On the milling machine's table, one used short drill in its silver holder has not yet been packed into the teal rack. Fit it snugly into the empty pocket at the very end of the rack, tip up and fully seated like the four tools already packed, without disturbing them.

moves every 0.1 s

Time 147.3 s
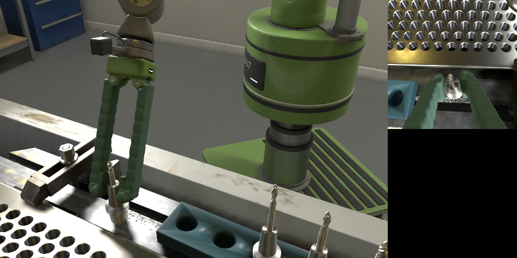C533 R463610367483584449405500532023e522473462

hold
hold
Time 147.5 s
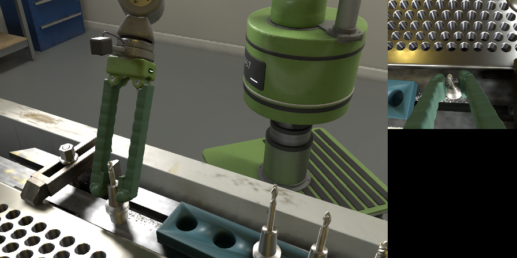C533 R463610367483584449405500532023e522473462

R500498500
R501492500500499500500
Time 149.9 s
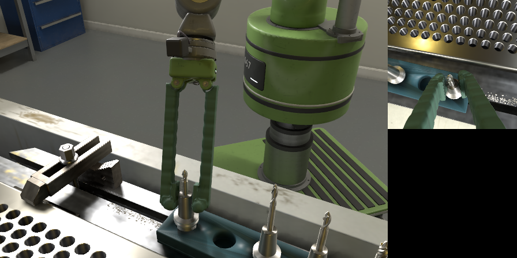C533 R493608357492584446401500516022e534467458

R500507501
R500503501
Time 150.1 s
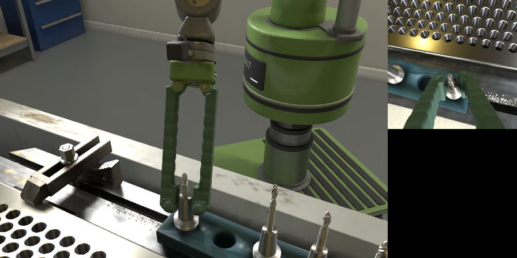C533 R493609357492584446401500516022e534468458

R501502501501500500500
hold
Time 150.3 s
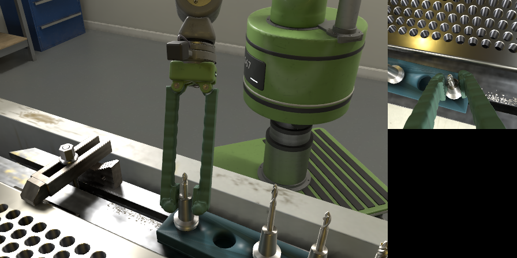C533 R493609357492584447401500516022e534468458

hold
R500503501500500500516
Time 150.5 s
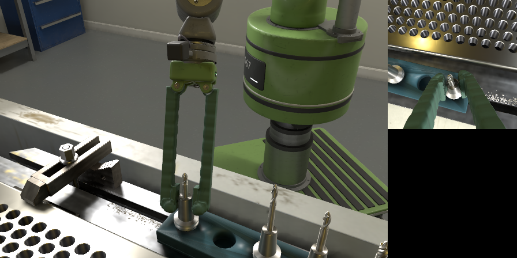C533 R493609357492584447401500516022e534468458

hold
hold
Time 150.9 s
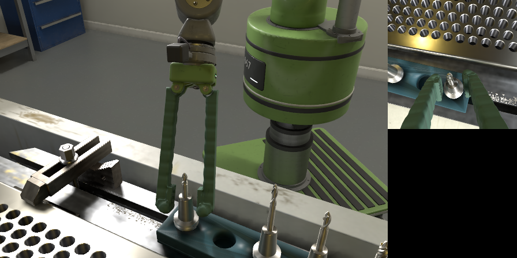C533 R493609358492584447401500516038e534468458

hold
R500499501500500500517
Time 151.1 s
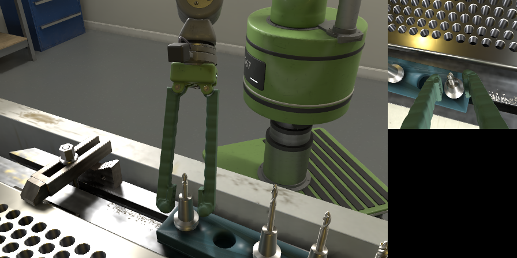C533 R493609358492584447401500516040e534468457

R500491505
R502482511500500500527
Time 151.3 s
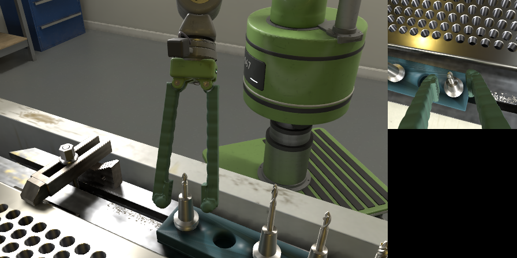C533 R493606359491584447401500516055e535467459

R503472518
R503466523500500500525
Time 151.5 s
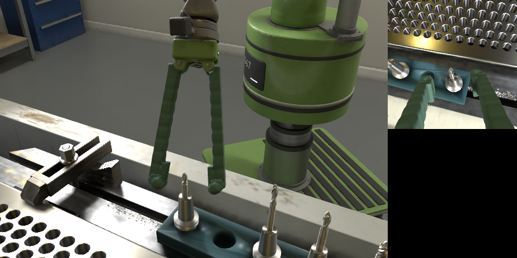C533 R494599363491584446401500516073e537462463

R503464525
R504465524501499500521
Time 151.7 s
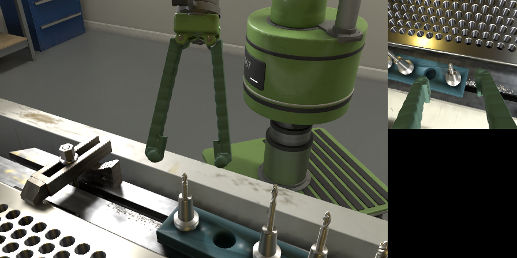C533 R495591369491584446401500516086e540457470

R503471519
R502478515501500499500
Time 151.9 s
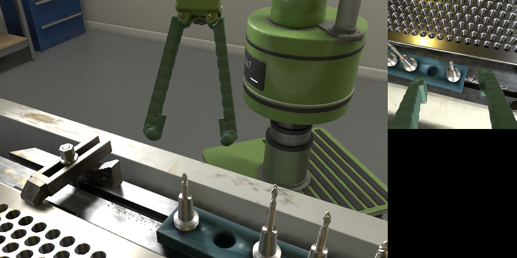C533 R496585373491584446401499515098e543452476

R501488509
hold
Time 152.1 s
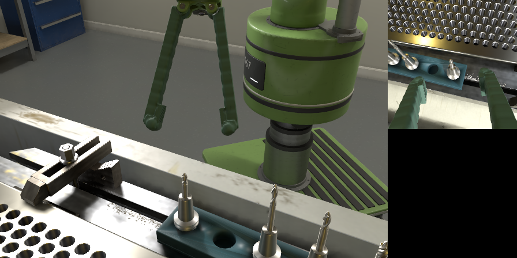C533 R496583375492584446401500515098e544450479

hold
hold
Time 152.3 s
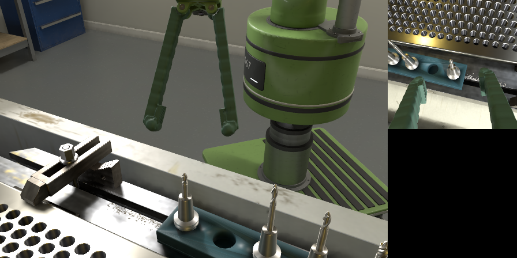C533 R496583374492584447401500515098e544450479

hold
hold
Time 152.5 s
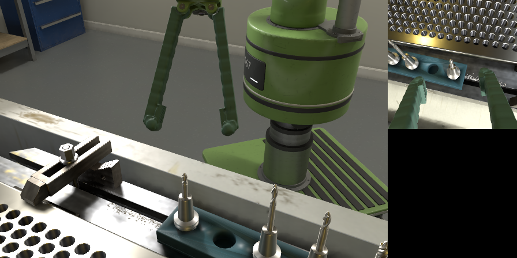C533 R496583374492584447401500515098e544451479

hold
hold
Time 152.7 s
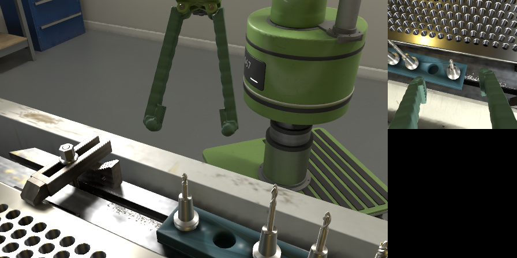C533 R496583374492584447401500515098e544451479

hold
hold
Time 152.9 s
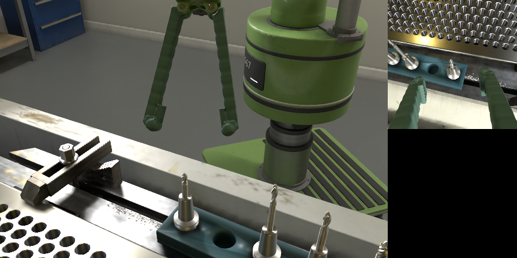C533 R496583374492584447401500515098e544451479

hold
hold
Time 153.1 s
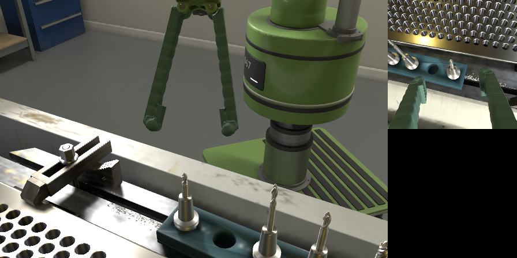C533 R496583374492584447401500515098e544451479

hold
hold
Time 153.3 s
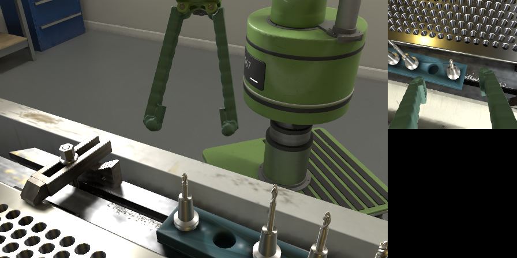C533 R496583374492584447401500515098e544451479

done
